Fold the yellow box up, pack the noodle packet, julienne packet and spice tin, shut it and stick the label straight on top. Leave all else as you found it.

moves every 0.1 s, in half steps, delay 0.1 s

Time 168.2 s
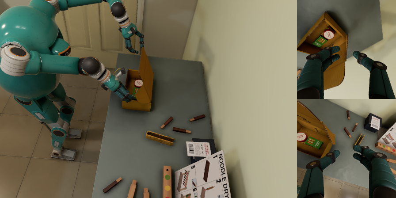C551 R494720431567574502537469413032t500475645i512524646m488524647e435728482 L503720516549586485565476572033t500525645i512476647m488475646e452688595

R502498500429424498500e500500498
R502500500432422500500e500498498
R502500498432422500500e502498498
R502498498431424498500e502500498
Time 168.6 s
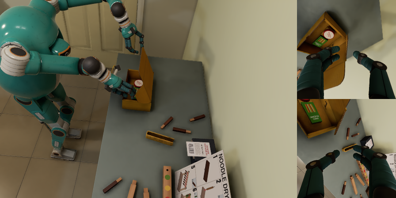C551 R494720431567575501572436473032t500475645i512524646m488524647e436728481 L503720516549586485565476572033t500525645i512476647m488475646e452688595

R502500500431424498500e502502500
R502498500429422498500e502500500
R502498504430422500500e500502498
R505498509432424500500e496504498
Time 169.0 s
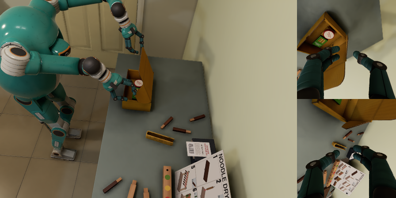C551 R495720431567574501568438540032t500475645i512524646m488524647e436728481 L503720516549586485565476572033t500525645i512476647m488475646e452688595

R506500517431424498500e492510501
R509502527431422498500e490516503
R512500533432424500500e490518501
R512498535432424500500e490516499
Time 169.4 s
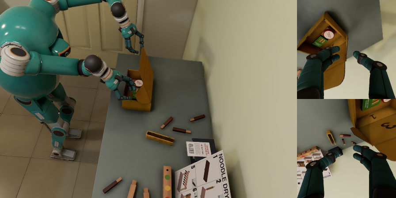C551 R496720435567574501519482597032t500475645i512524646m488524647e435731481 L503720516549586485565476572033t500525645i512476647m488475646e452688595

R510500535431422498500e490518499
R510500535433424497500e492518497
R509500525454448499500e496512496
R503498510480478500500
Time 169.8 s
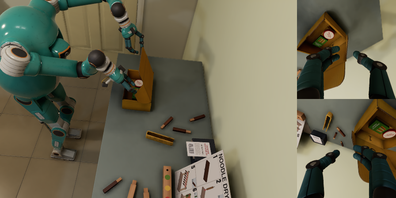C551 R499720441567574501468527591032t500475645i512524646m488524647e432734481 L503720516549586485565476572033t500525645i512476647m488475646e452688595

R500500502
hold
R500500500502500498500
R500500496505498489500
